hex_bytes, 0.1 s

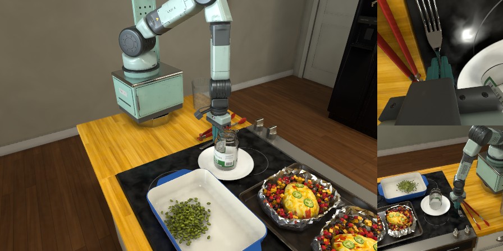R 106 589 871, 0 100 0, 56 0 -83, 7. Camera 611, -1 52 86, 100 2 0

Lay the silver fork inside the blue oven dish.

7FF7FF73B800800800FFF
